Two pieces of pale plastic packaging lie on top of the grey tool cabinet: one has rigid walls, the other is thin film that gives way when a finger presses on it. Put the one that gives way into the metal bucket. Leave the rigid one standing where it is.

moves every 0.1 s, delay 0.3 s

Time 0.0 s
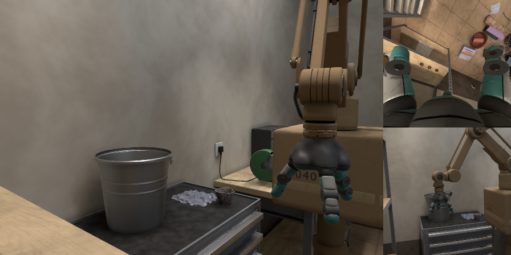C505 R563541382500600500578500437133t500420620i570540620m430540620e598415442

hold
R500502500
R500508500e500508500
R500516500e500516500
R500523500e499523499
R500526500e499525499
R500524501e499523499
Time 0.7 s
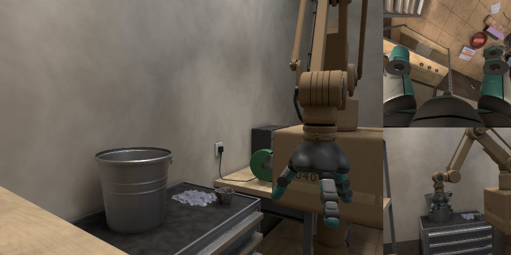C505 R563543382500600500578500437133t500420620i570540620m430540620e598416441

R500519501e500519501
R500517501e501518501
R501518500e501519501
R501520500e500520500
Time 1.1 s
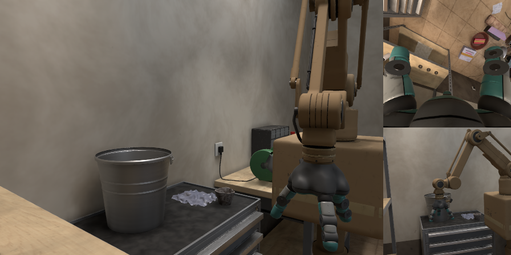C505 R563553382500600500578500437133t500420620i570540620m430540620e597426441

R500519500e500519500
R500517501e500518501
R500513501e502516504
Re502509504
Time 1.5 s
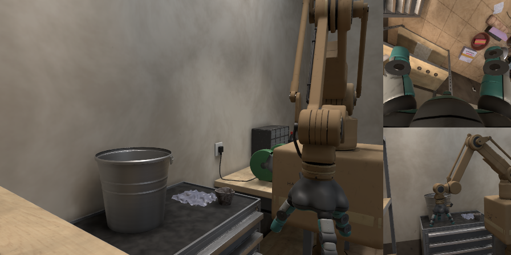C505 R563561382500600500578500437133t500420620i570540620m430540620e597433441

R500501500
hold
hold
hold
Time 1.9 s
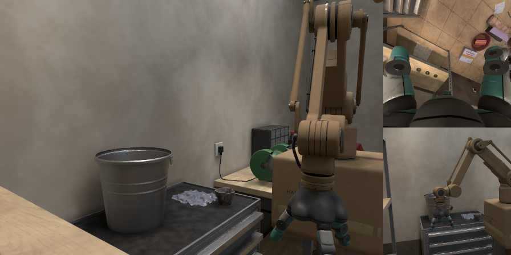C505 R563565382500600500578500437133t500420620i570540620m430540620e598440442

R497499511500501500500t500501500i499499500m501499500
R493499522500502500500t500505500i496498500m504498500
R488498534500504500500t500508500i493496500m507496500
R486497540500505500500t500510500i492495500m508495500
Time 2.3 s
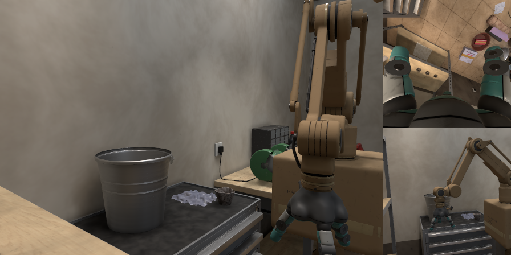C505 R563566382500600500578500437133t500420620i569540620m431540620e598439442

R484497546500505500500t500510499i491495499m509495499
R483497551500505500500t500511499i491495499m509495499
R482498553501506500500t500511499i491495499m509495499
R482498553501506500500t500511500i491495500m509495500
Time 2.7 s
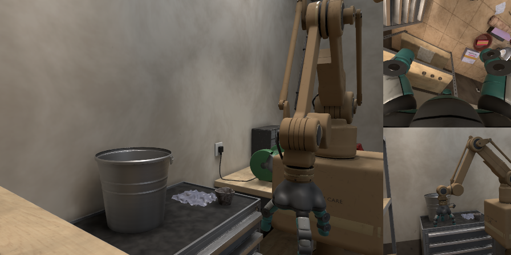C505 R558565396500600499574500433120t500429620i561535620m439535620e595436447

R482498553501506500500t500511500i490494500m510494500
R482498553500506500500t500511500i490494500m510494500
R482499553500506500500t500512500i490494500m510494500
R481500553501506500500t500511500i490494500m510494500
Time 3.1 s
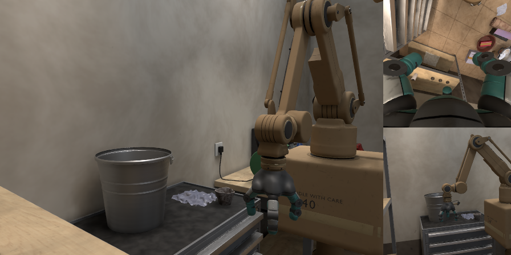C505 R550564418500600499569499427095t500443619i551529620m449529619e590432457

R481500553501506500500t500506499i492495498m508495498
R482500553501506500500t500500501i499500500m501500500
R482500553501506501500t500502500i499499500m501500500
R482500553501506501500t500503500i496498500m504498500
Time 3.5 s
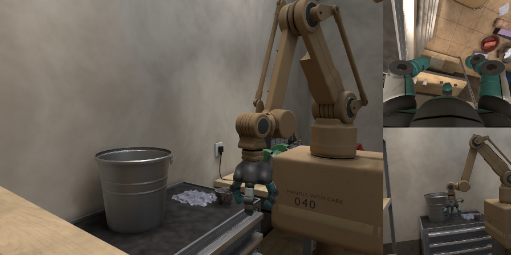C505 R543564440500600499562499422069t500456619i540523620m460523620e585429467

R481501553501506500500t500513496i484491494m516491494
R481501553501506500500t500501500i499499500m501499500
R481501553501506500500
R482501553501506500500
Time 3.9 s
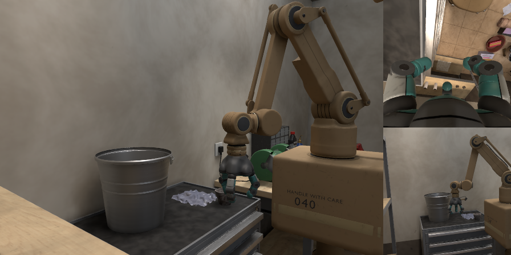C505 R535564461500600499555499417062t500459619i536521619m464521619e580428478

R482502553501506500500
R481503552501506501500
R481503552501506501500
R481503552501506500500
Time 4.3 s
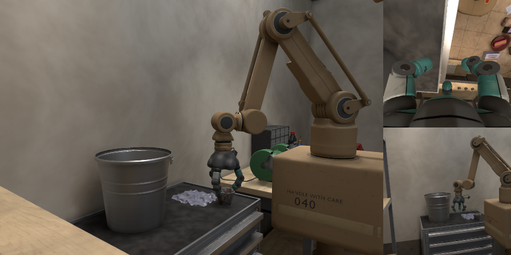C505 R528564483501600499548499412060t500459619i535520619m465520619e575429490

R481503553501505500500
R481504553500505500500
R481504553
R481504553
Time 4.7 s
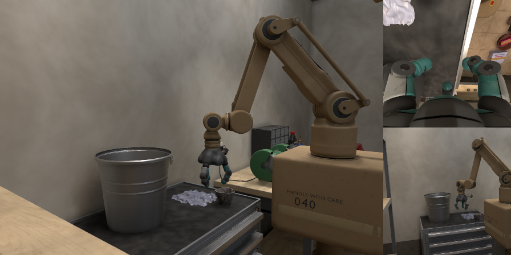C505 R520566505500600500540499408062t500459619i536521619m464521619e572431502

R481505552
R482505550
R484504544
R486503537
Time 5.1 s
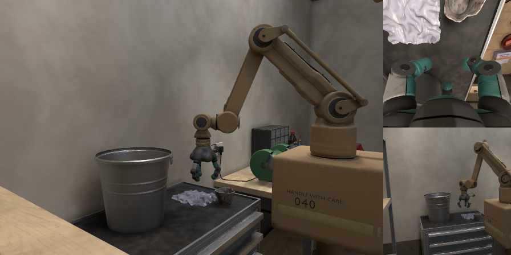C505 R512567527500600499537499407062t500459619i536521619m464521619e569435514

R490503528
R493502520
R496501510
R499500503
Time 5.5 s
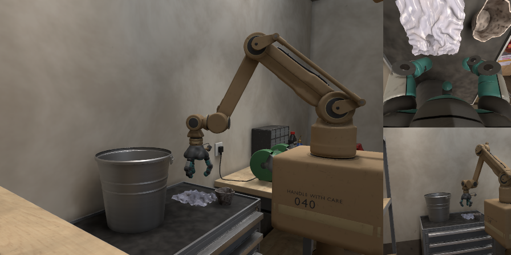C505 R506569544500600499537499407062t500459619i536521619m464521619e567440523

hold
hold
hold
R501508507
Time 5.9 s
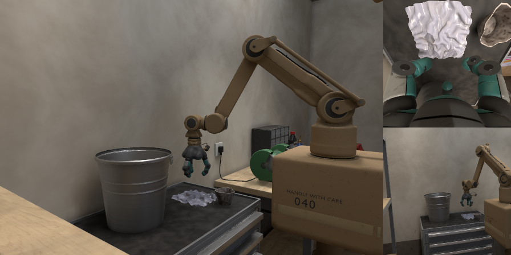C505 R505570548500600499537499407062t500459619i536521619m464521619e566442526

R502517515
R503527521501500500500
R503533522
R503535518
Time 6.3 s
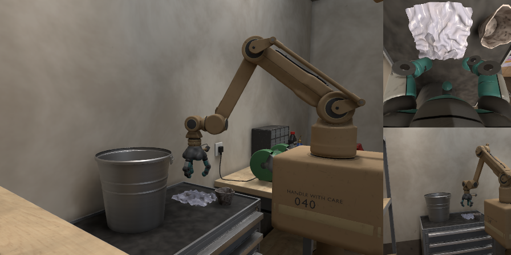C505 R505572549500600500537500407062t500459619i536521619m464521619e565442526

R502533513
R501527507
R500519503
R500510500
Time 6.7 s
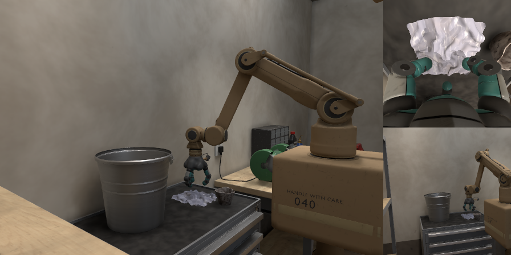C505 R506585557500600500537500407062t500459619i536521619m464521619e561453533

hold
hold
hold
hold
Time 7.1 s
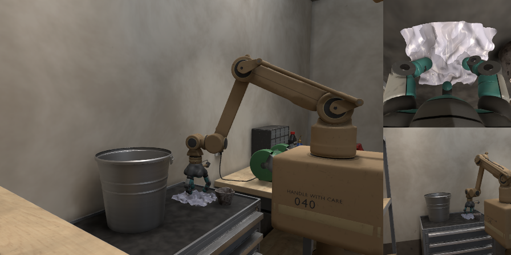C505 R506592559500600500537500407062t500459619i536521619m464521619e557460535

hold
R501502500
R501504500
R500505500
R500506500
R500506500
R500506500
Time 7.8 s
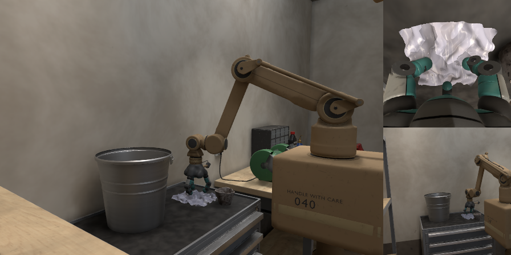C505 R506593559500600501537500407062t500459619i536521619m464521619e557461535

R500505500
R500505500
R500506500
R501506500
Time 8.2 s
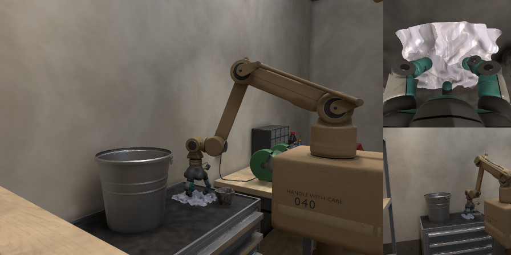C505 R506596559500600501537500407062t500459619i536521619m464521619e556463536

R501506500
R500505500
R500505500
R500506500
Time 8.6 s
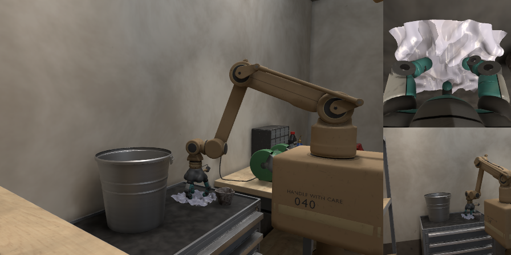C505 R506598559500600501537500407062t500459619i536521619m464521619e555465536

R500506500
R500500500m500500501
Ri500500501
R500500500
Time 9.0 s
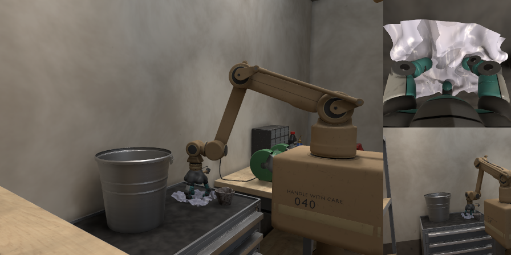C505 R506600559500600501537501407062t500459619i536521619m464521619e555467536

hold
hold
hold
hold
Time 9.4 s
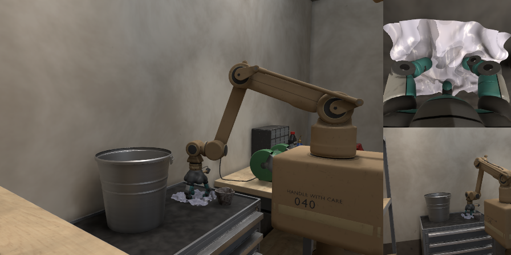C505 R506600559500600500537500407062t500459619i536521620m464521619e555466536

hold
hold
Rt500502500i498499500m502499500
R500501500t500505500i496497500m504498500
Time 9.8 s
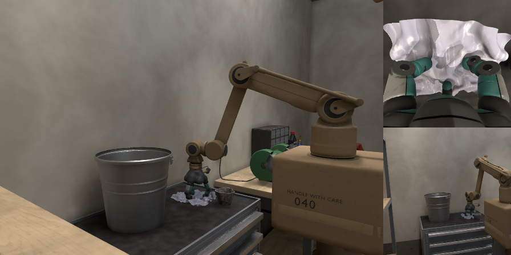C505 R506600559500600500537500407061t500459619i536521620m464521620e555466537

hold
Rt500505500i496497500m504498500
Rt500505500i496497500m504498500
Ri496497500m504498500
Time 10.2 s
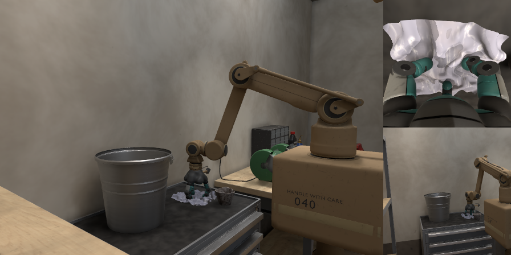C505 R506600559500600500537500407058t500461619i534520620m466520619e555466537

Rt500504500i496497500m504498500
Rt500504500i496497500m504498500
Rt500504500i496498500m504498500
Rt500504500i496498500m504498500
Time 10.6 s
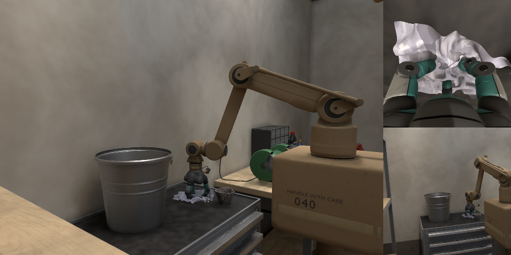C505 R506600559500600501537500407047t500467619i529517620m470517619e555467536

Rt500504500i496498500m504498500
Rt500504500i496498500m504498500
Rt500504500i496498500m504498500
Rt500504500i496498500m504498500
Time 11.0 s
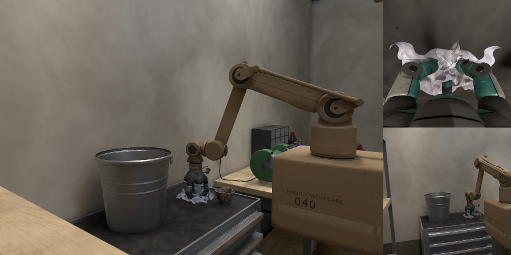C505 R506600559500600501537500407038t500471619i525514620m474515619e555467536

Rt500504500i496498500m504498500
Rt500504500i495497503m504498500
Rt500504500i495497503m505497503
Rt500504500i495497501m505497503
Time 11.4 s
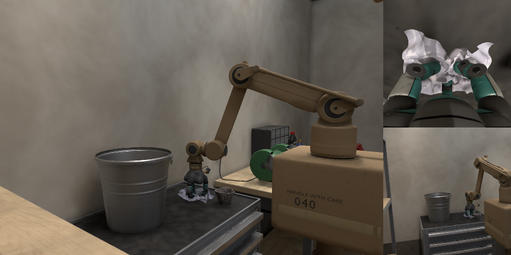C505 R506600559500600501537500407028t500476619i521512620m478513619e555467536

Rt500504500i496498500m507496501
Rt500504500
Rt500505500m503498499
Rt500505500i498499499
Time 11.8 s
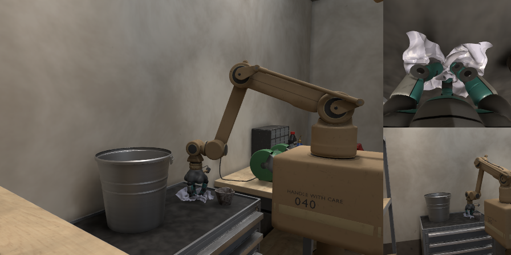C505 R506599559500600500537500407016t500481619i515509622m483510622e555466536

Rt500505500
Rt500505500
Rt500505499
Rt500505498
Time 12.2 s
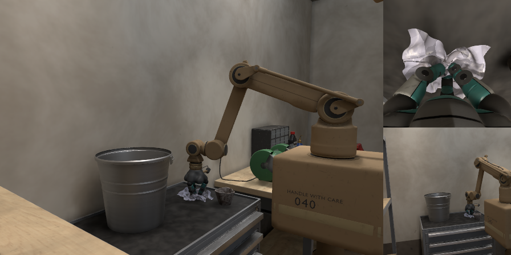C505 R506599559500600500537500407007t500486620i512507621m488507621e555466536

Ri503502502
Rt500504498m497502502
Rt500507495i494497496m506497496
Rt500516488i481489484m519489484
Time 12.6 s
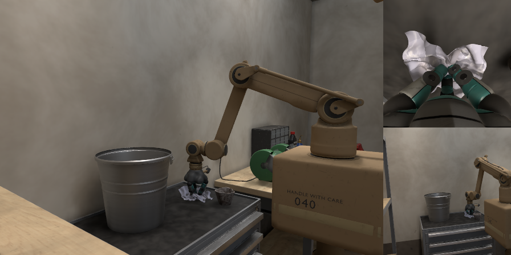C505 R506599559500600500537500407004t500490620i511506621m488507621e555466536

Rt500525478i472484468m529483468
Rt500527475i471484465m529483464
R500499500i472484465m529483464
R500494500i472484465
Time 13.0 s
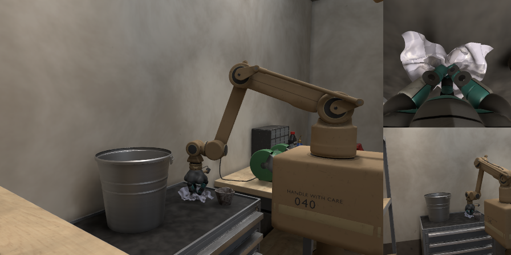C505 R506600559500600500537500407001t500490619i510506620m490506620e555466537

R500487500t500527474i472484465m530483463
R500477500i472484465
R500468500i472484465
R500459499i472484465
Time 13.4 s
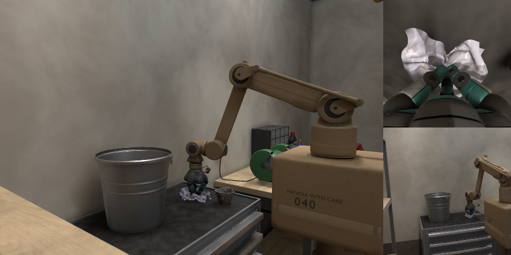C505 R506599559500600500537500407000t500491619i509505619m490506620e555466536

R499453499i472484465
R498450497i472484465
R497449496i472484465
R495448494i472484465
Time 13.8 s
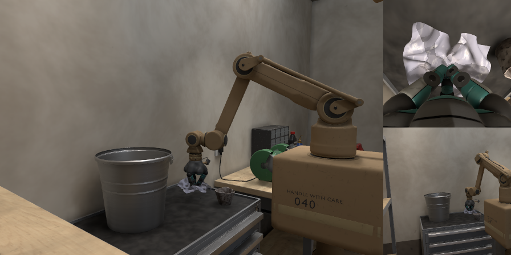C505 R506586559500600500537500407000t500491619i509505619m490506620e560455534

R493448492i472484465
R491449490i472484465
R489450489i472484465
R487451487i472484465
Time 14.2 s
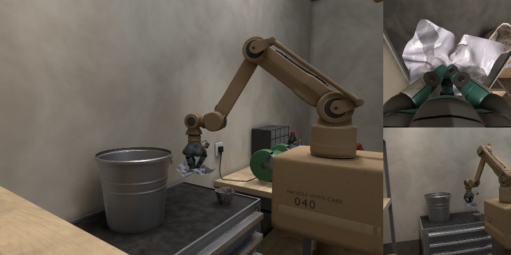C505 R504566557500600500537500407000t500491619i509505619m490506620e569440529

R485452485i472484465
R483453483i472484465
R482456482i472484465
R483460482i472484465
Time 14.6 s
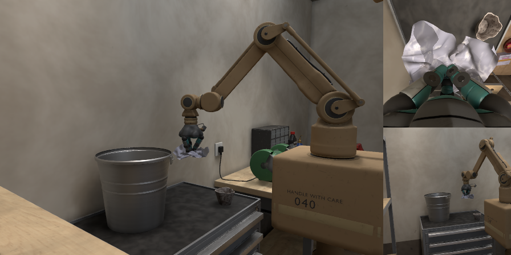C505 R500545553500600501537500407000t500491619i509505619m490506620e577430523

R485466484i472484465
R487472487i472484465
R491480491i472484465
R495490496i472484465
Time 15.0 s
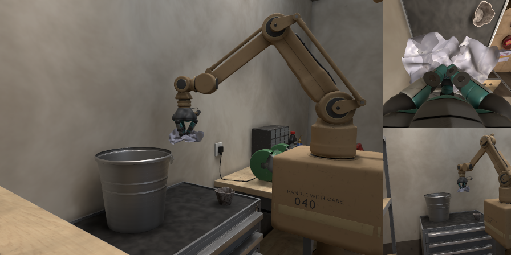C505 R493527545500600501537500407000t500491619i509505619m490506620e583424517

Ri472484465
R500500500i472484465
Ri472484465
Ri472484465
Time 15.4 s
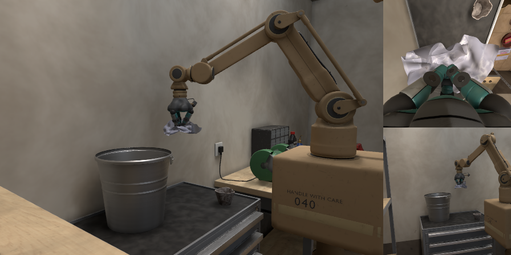C505 R489518541500600501537500407000t500491619i509505619m490506620e584423515

Ri472484465
Ri472484465
Ri472484465
Ri472484465
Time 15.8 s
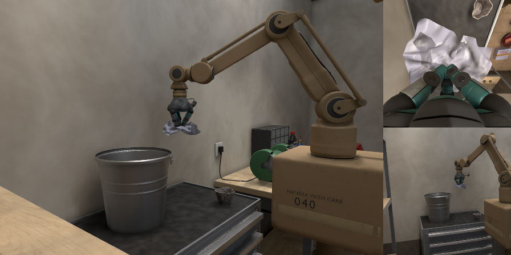C505 R489518541500600500537500407000t500491619i509505619m490506620e584423515

Ri472484465
R497499496i472484465
R490499489i472484465
R482498482i472484465
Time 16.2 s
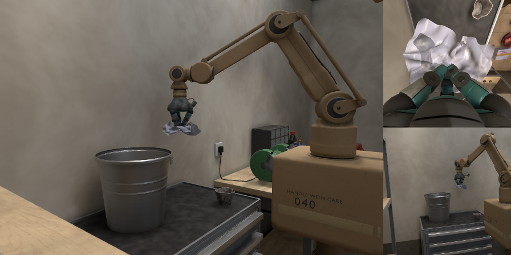C505 R489518541500600500537500407000t500491619i509505619m490506620e584423515

R476498475i472484465
R471498470i472484465
R466498465i472484465
R461497461i472484465
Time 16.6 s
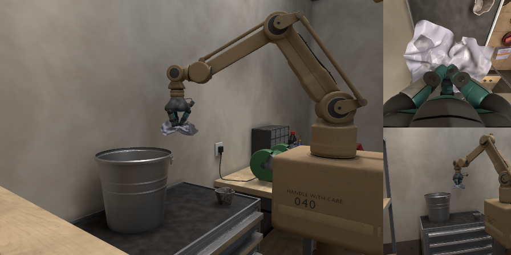C505 R486518538500600500537500407000t500491619i509505619m490506620e582424514

R460497459i472484465
R460497458i472484465
R460498459499500501500i472484465
R461503460i472484465
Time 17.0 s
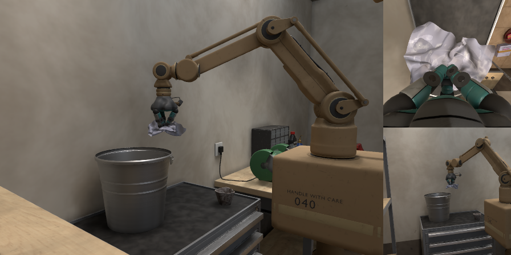C505 R472517524501600501537500407000t500491619i509505619m490506620e573430509

R463512462i472484465
R468525467i472484465
R477540477i472484465
R487551487i472484465
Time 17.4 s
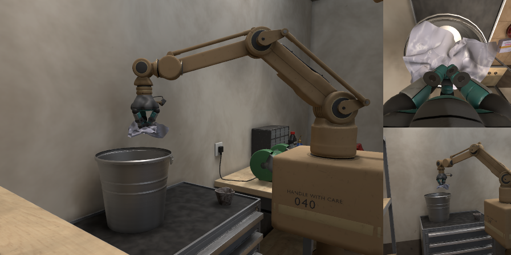C505 R455516507500600500537500407000t500491619i509505619m490506620e562442504

R495555494i472484465
R499556499i472484465
R500556500i472484465
R500554501i472484465
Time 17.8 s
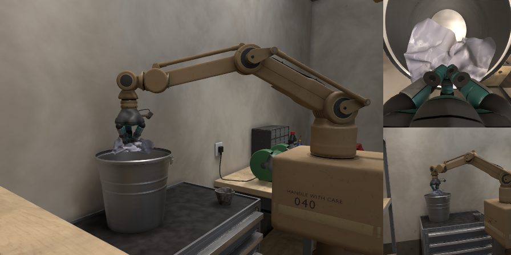C505 R445532496500600500537500407000t500491619i509505619m490506620e552457499

R500550500i472484465
R501543500i472484465
R501535500i472484465
R501527501i472484465
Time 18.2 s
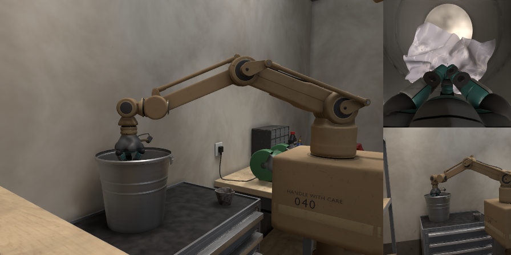C505 R445555495500600500537500407000t500491619i509505619m490506620e547467499

R500520501i472484465
R500512500i472484465
R500505500i472484465
Ri472484465
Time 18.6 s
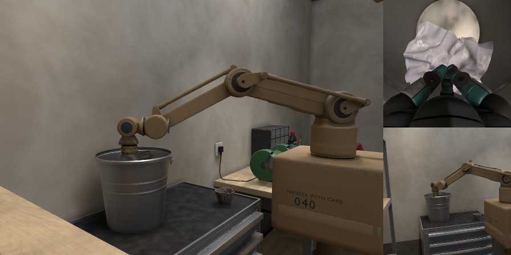C505 R445570496500600500537500407000t500491619i509505619m490506620e544477499

Ri472484465
Ri472484465
Ri472484465
Ri472484465
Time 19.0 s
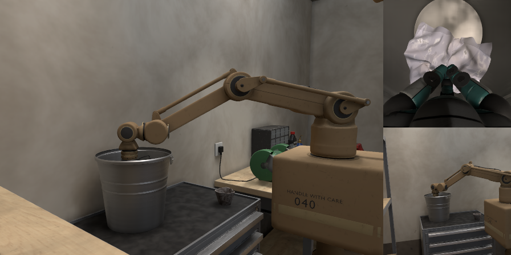C505 R445574496500600500537500407000t500491619i509505619m490506620e544479499

Ri472484465
Rt500523479i476486472m527484469
Rt500509491i489493487m513493486
Rt500492499i507504498m494503497
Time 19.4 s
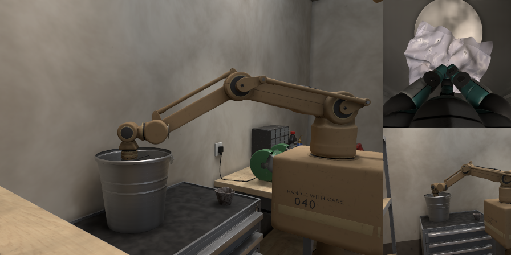C505 R445574496500600500537500407000t500491619i509505619m490506620e544479499

Rt500474501i524514500m481511499
Rt500468501i528516500m474515499
Rt500478501i521512502m479512501
Ri510506501m488507501
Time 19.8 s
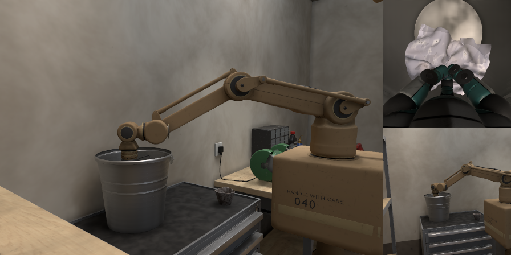C505 R445574496500600500537500407002t500490618i509505619m489507620e544479499

Rm496502500
R501496500
R501488500
R501478500
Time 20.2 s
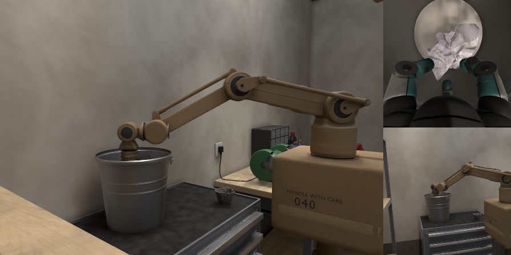C505 R445574496500600500537500407054t500462619i532519619m468519619e544479499

R500469500
R500461500
R500453500
R501448500
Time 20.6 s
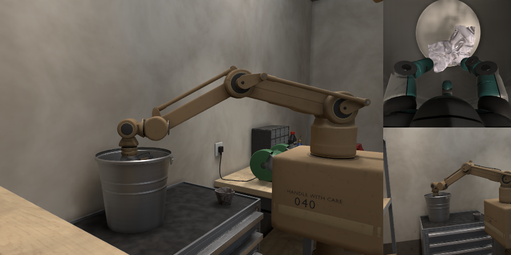C505 R445569496500600500537500407056t500461619i533519620m467519619e544476499

R501446500
R501447500
R501447500
R506447500
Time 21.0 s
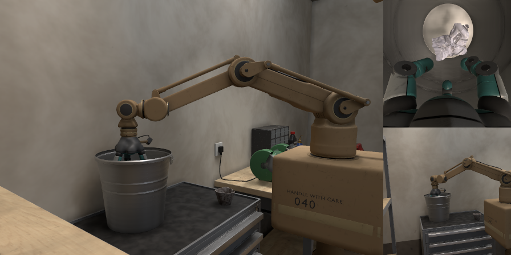C505 R445551496500600500537500407056t500461619i533519620m467519619e548465499

R514449500
R522456501
R526465501
R525475501
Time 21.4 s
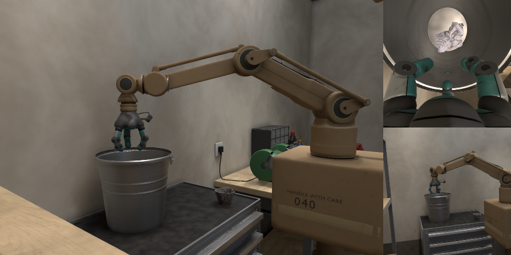C505 R446529496500600500537500407056t500461619i533519620m467519619e553455499

R520483500
R513490500
R506496500
hold
